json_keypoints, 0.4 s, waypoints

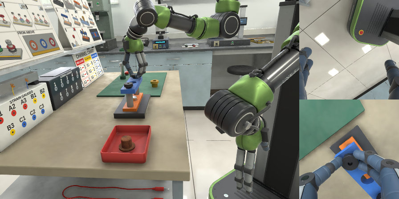R 495 -371 923, 0 -1 -100, -30 95 -1, 21, tips 0 -19 145, 12 16 146, -12 21 146. L 417 115 741, -30 7 -95, -94 -19 28, 126, tips 0 75 145, 12 -74 147, -12 -74 147. Base. Camera 884 341 1114, -50 -79 -36, -83 55 -5
{"right": {"points": [495.0, -370.0, 1042.6, 501.2, -390.0, 922.7, 488.9, -351.4, 922.5], "thumb": [0.0, -19.5, 144.8], "index": [11.5, 15.7, 145.8], "middle": [-11.5, 20.7, 146.3]}, "left": {"points": [453.2, 106.5, 855.1, 348.8, 101.2, 761.3, 486.2, 129.2, 720.5], "thumb": [0.0, 75.2, 145.4], "index": [11.5, -74.1, 146.5], "middle": [-11.5, -74.1, 146.5]}, "base": [0.0, 0.0, 0.000]}

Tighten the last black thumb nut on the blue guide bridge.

{"right": {"points": [497.5, -369.4, 1043.6, 504.3, -392.4, 923.6, 490.8, -346.7, 923.6], "thumb": [0.0, -23.8, 145.0], "index": [11.5, 19.6, 146.0], "middle": [-11.5, 24.9, 146.6]}, "left": {"points": [453.6, 106.7, 854.9, 349.1, 101.2, 761.2, 486.5, 129.2, 720.2]}, "base": [0.0, 0.1, 0.000]}
